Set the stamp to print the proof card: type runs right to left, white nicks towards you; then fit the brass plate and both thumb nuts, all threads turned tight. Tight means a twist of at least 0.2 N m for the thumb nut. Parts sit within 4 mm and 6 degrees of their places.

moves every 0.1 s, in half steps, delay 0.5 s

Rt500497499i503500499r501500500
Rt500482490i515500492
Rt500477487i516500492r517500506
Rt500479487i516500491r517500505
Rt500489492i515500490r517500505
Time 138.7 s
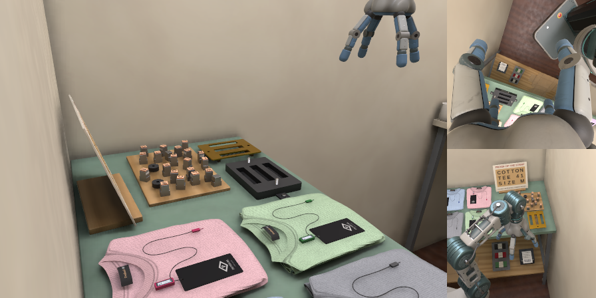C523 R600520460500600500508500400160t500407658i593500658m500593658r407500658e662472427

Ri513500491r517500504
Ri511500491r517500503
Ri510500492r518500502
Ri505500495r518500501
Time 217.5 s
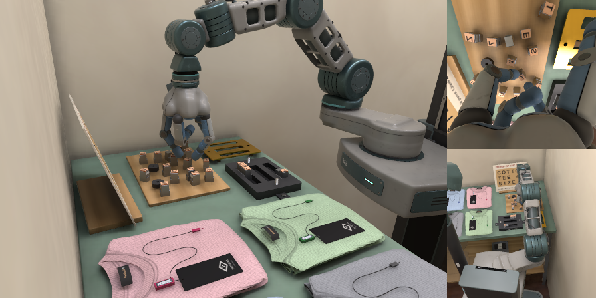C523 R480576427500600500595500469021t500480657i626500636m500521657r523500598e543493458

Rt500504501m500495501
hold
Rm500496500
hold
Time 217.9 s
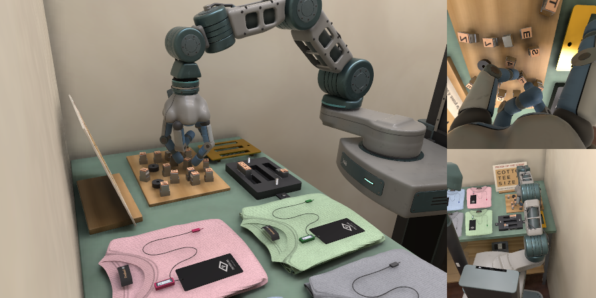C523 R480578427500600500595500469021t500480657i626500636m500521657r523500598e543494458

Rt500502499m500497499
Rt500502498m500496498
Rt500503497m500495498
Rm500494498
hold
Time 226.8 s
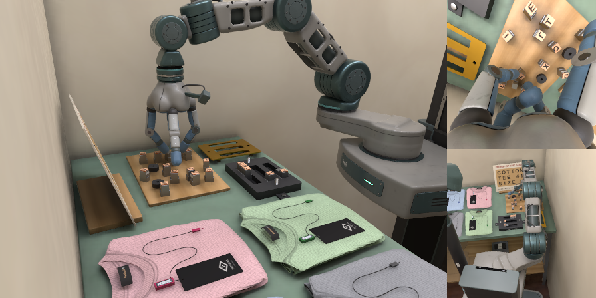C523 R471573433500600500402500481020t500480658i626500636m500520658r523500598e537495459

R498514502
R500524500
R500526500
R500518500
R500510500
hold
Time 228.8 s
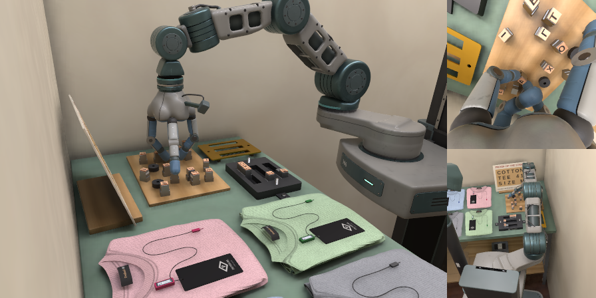C523 R471578433500600500401500483014t500484658i626500636m500516658r523500598e536496458

R500488500
R500474500
R500462500
R502458500500498500500
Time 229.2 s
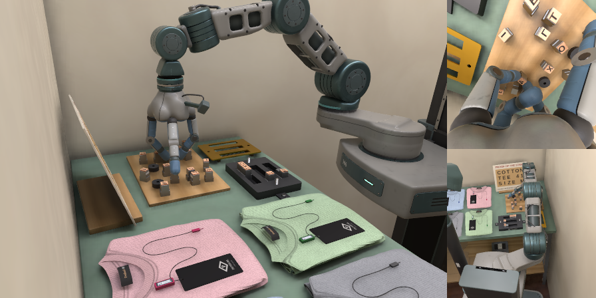C523 R471578433500600500401500483013t500484657i626500636m500516657r523500598e536496458

R508468498500484500500
R515480495500464500500
R529490492502434498500
R542492487501410496500e527492502
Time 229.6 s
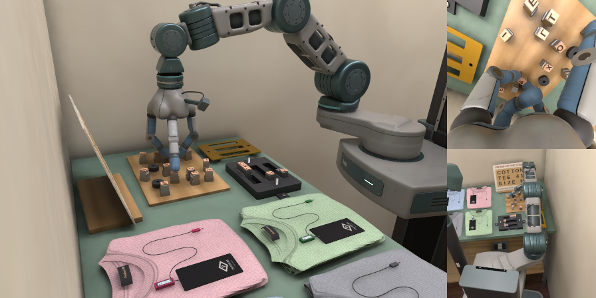C523 R471576433500600500401500483013t500484657i626500636m500516656r523500598e537496459

R553492482499398494500e532490505
R561494480499394494500e538486504
R565496479499394494500
R565496479499394494500
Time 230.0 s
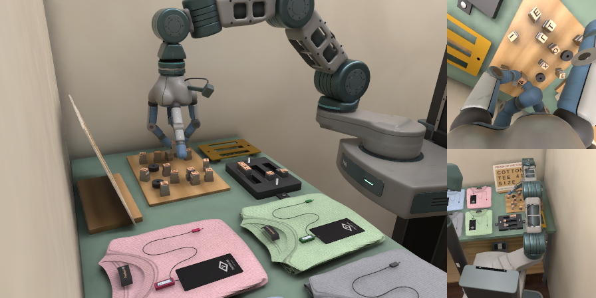C523 R473569433500600500404500471013t500484657i626500636m500516656r523500598e539493459

R563498480496394493500
R563500480496394493500
R565500477496394493500
R565500477496394493500e534490499
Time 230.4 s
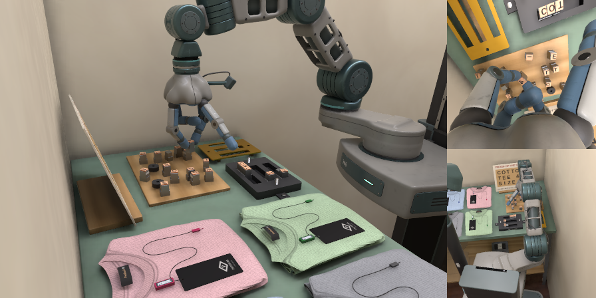C523 R483568429503600501446502416013t500484657i626500636m500516656r523500598e546490460

R565500479494396491500e531496501
R565502479494396491500
R565502479492394492500
R563506478492394492500
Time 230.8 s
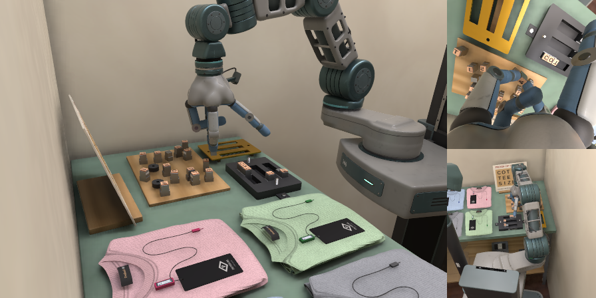C523 R497567425505600502521501402013t500484657i626500636m500516656r523500598e554486460

R555506482492396490500
R550506485492400490500
R534508488492422492500
R521512493495448495500
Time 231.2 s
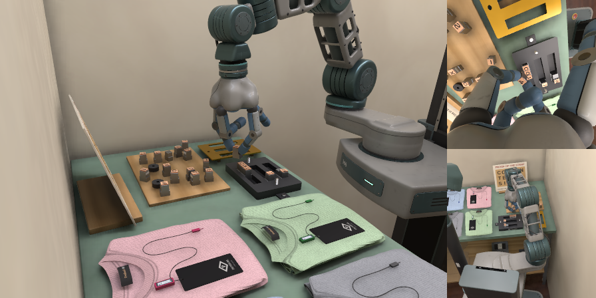C523 R511568421508600504583496444012t500484657i626500636m500516656r523500598e561484460

R510516498498474498500
R504520499
R500520500
R498520500
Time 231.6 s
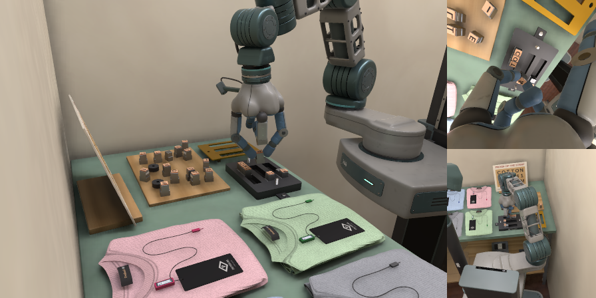C523 R523569417511599505598488517012t500484657i626500636m500516656r523500598e566481460

R500516502
R500512500
Re502510498
hold
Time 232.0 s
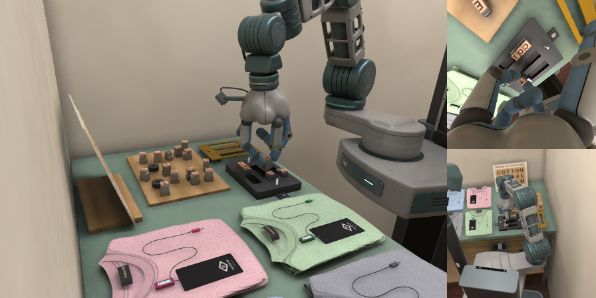C523 R526572416511599506591487541012t500484657i626500636m500516656r523500598e566481459

R498500500
R493500497
R493500497
R498500498
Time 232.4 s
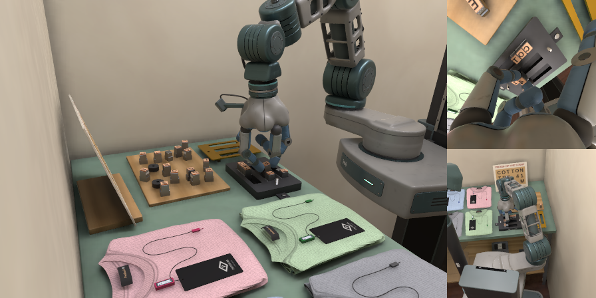C523 R526576416512599506591487540012t500484657i626500636m500516656r523500598e565482458

R502502500496498509500
R507506503491498516500
R509506502488500511500
R506508499490502502500
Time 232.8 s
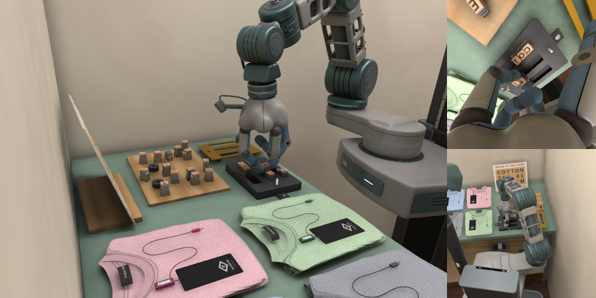C523 R525576415511599506591487540012t500484657i626500636m500516656r523500598e565483458

R503510495491502498500
R503508497495500497500
R502504500498500498500
hold
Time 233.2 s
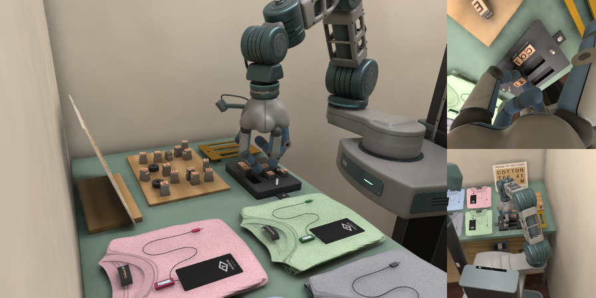C523 R525577415506600503591494541012t500485657i626500636m500516656r523500598e569482459

hold
hold
Rt500494500m500506500
Rt500491500
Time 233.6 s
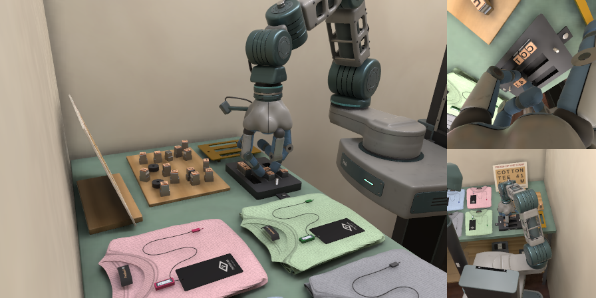C523 R526578415505600497591496541012t500485657i626500636m500516656r523500598e570482461

Rt500489499m500507499
Rt500496500m500503500
Rt500502501m500500501
Rt500505501m500498501
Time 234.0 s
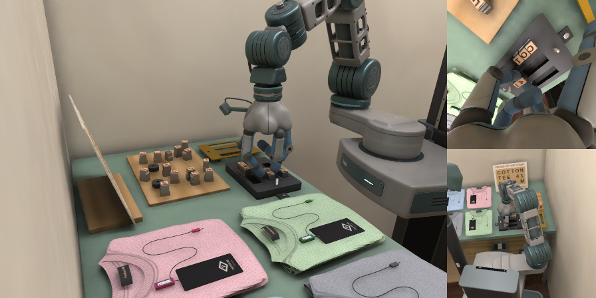C523 R526579415506600497591496541012t500485657i626500636m500516656r523500598e570482461

hold
hold
Rt500501500
hold
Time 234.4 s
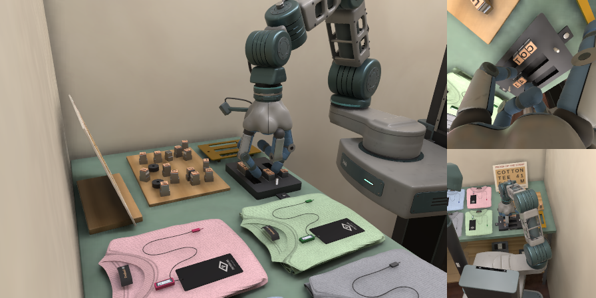C523 R527579415506600497591496541028t500475656i626500636m500522656r523500598e570482461

hold
R500482500
R498466500m500500501
R489466505500510500500
R474478512502522500500
R448488524504540499500
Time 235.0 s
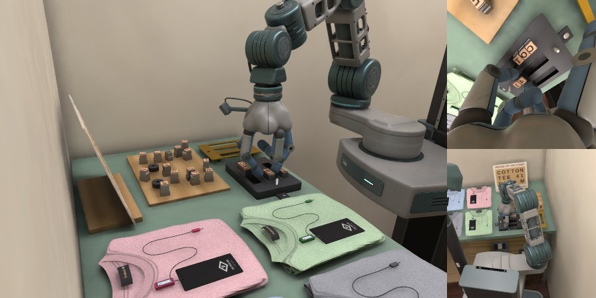C523 R527578415506600497591496541021t500480657i626500636m500520657r523500598e570482461

R425490533504554501500
R405492542504562501500
R393494546504564501500
R388498549504564501500
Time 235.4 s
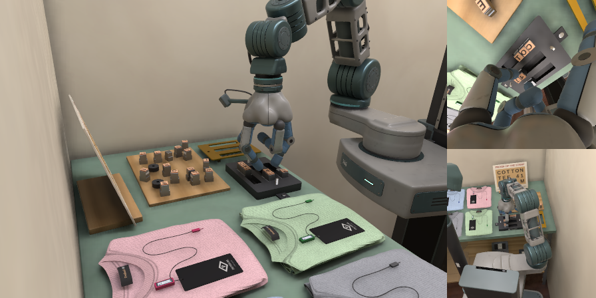C523 R526573415505600496592496538021t500480657i626500636m500521657r523500598e570481463

R386500550505562503500e436536500
R386500550505562503500
R390502547503562503500
R399506543503562503500
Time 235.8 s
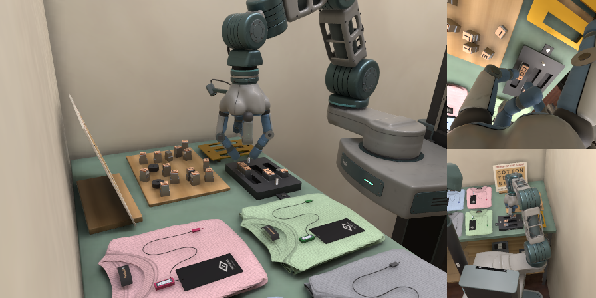C523 R511571421504600497600496503021t500480657i626500636m500521658r523500598e563483463

R414508537503560505500
R438510526503548503500
R462512515501532504500
R483510508501516504500
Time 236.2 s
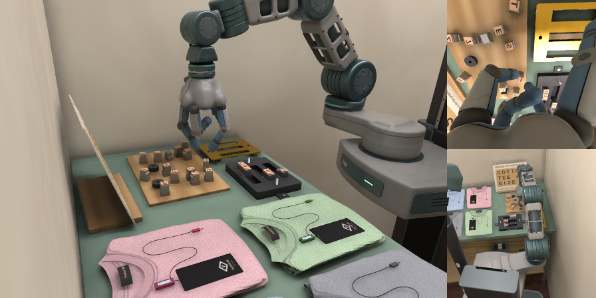C523 R487570432503600499591497458021t500480657i626500636m500521658r523500598e549490463

R495502503
R500500500
hold
hold
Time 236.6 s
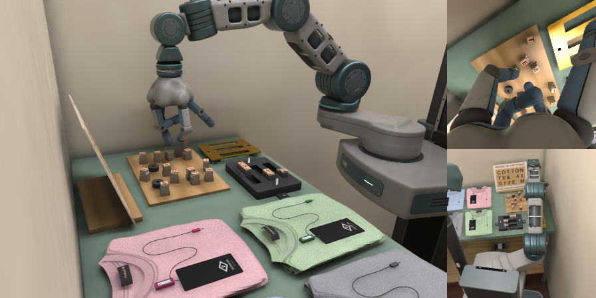C523 R469572440501600500566499425021t500480657i626500636m500521658r523500598e536496462

hold
hold
R502516500500498500500
R502530500500494498500
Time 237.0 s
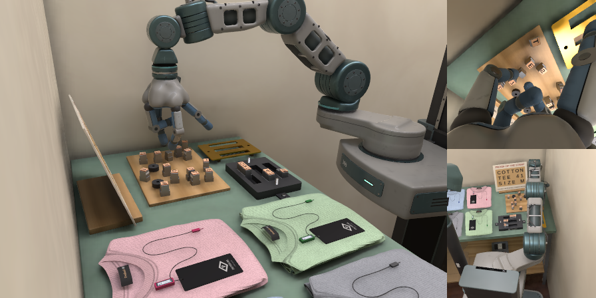C523 R467573441500600500560500420021t500480657i626500636m500521658r523500598e535497462

R500534500
R500524498
R502512498
hold
R500500500
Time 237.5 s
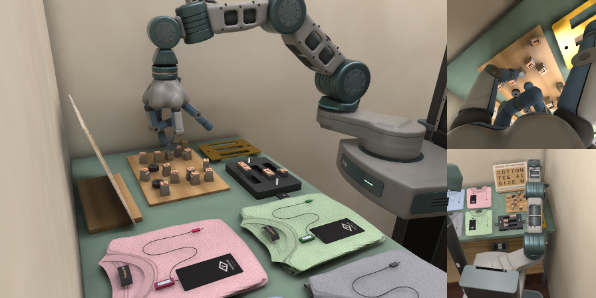C523 R467574441499600500561500421021t500480657i626500636m500521658r523500598e535497462

hold
Rt500504500m500495500
hold
hold
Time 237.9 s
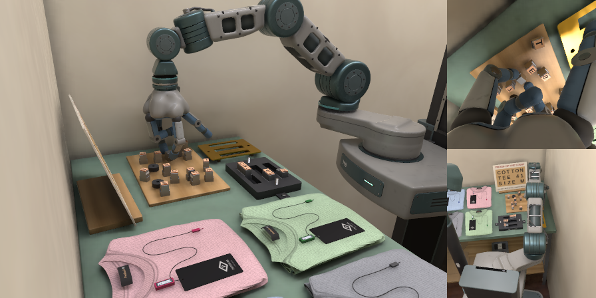C523 R467579441500600500562500422021t500480657i626500636m500521658r523500598e534498462

hold
Rt500501500m500498499
Rt500502500
Rt500503499m500497498
Rt500504499m500496498
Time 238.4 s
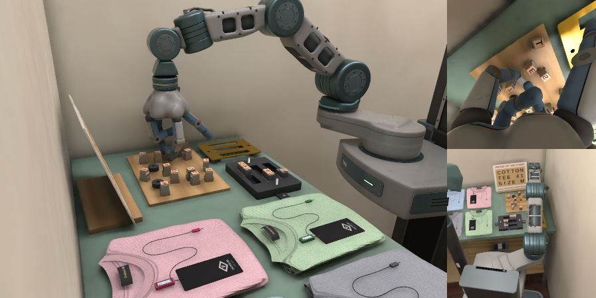C523 R467579441500600500562500422016t500483658i626500636m500518658r523500598e534498462

hold
Rt500503498m500495498
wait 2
R500486500
R500470500
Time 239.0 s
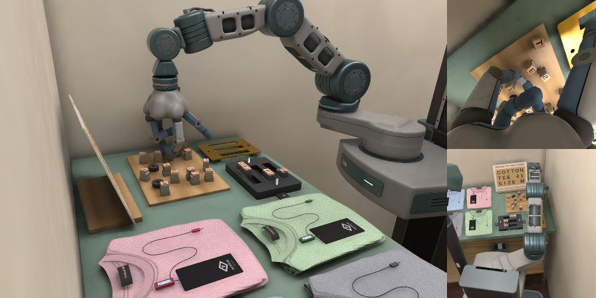C523 R467579441500600500562500422013t500484658i626500636m500516658r523500598e534498462

R500456500
R502452500500502500500
R510464498500514502500e513492503
R525476490500530502500
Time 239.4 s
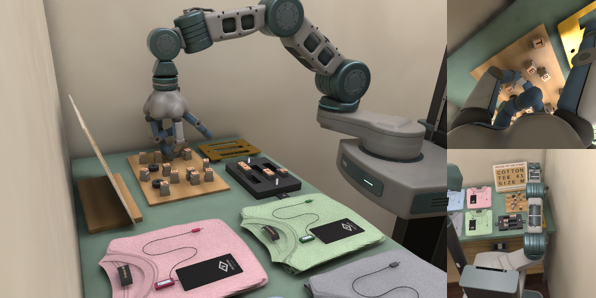C523 R467579441500600500562500422012t500485657i626500636m500516658r523500598e534498462

R551486482498554502500
R574490471497574505500
R595492465495584505500
R606494462495584503500
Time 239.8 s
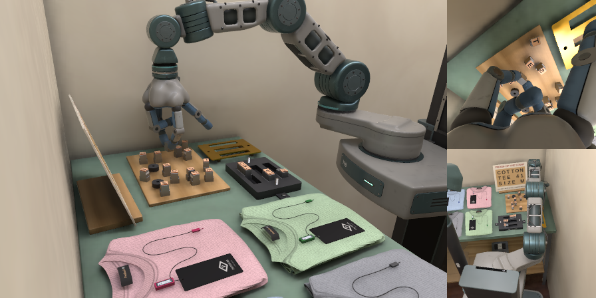C523 R467572441500600500562500422012t500485657i626500636m500516658r523500598e535496462

R610498459492584502500
R612500459492586502500
R612500459490586502500
R610502459490586500500
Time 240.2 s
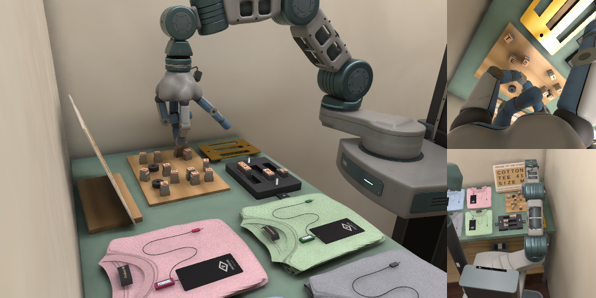C523 R477568437497600499530500405012t500485657i626500636m500516658r523500598e545490463

R600506463490586500500e568486510
R585508469490582500500
R560510476490564500500
R535514484491542498500
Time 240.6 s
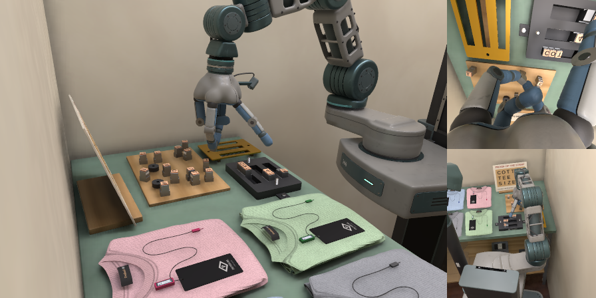C523 R499567429493600497469495405012t500485657i626500636m500516658r523500598e563481465

R517522494495520497500
R506528499
R500528500500500500500
R498522500
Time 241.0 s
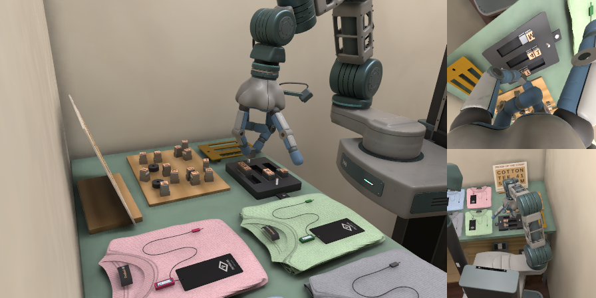C523 R520568421488599496420488441012t500485657i626500636m500516658r523500598e578477468

R500516500
R500512500
hold
R502502500
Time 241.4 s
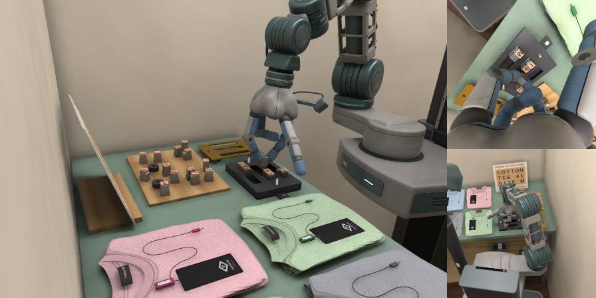C523 R525573419488599494410487458012t500485657i626500636m500516658r523500598e580477467

R504500501
R505500503
R505500503
R504500501500500498500
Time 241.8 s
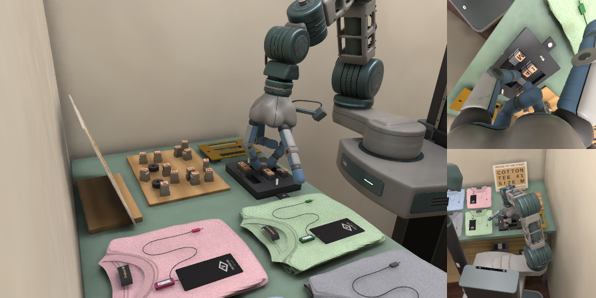C523 R525577419488599495410487458012t500485657i626500636m500516658r523500598e579478466

R498502500504500491500
R493504497508500482500
R494508493504500481500
R497508495497500486500
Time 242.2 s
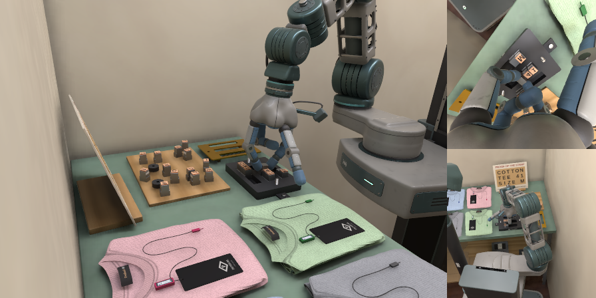C523 R526577419488599495410487458012t500485657i626500636m500516658r523500598e579478466

R499504496496500491500
R500502498497500495500
R500502498
hold
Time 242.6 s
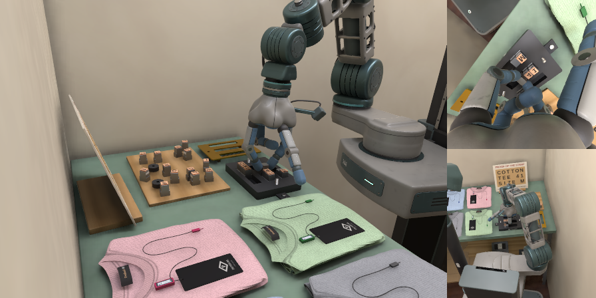C523 R526577419494600497410494458012t500485657i626500636m500516658r523500598e576479465

hold
hold
Rt500492500m500504500
Rt500489499m500506500
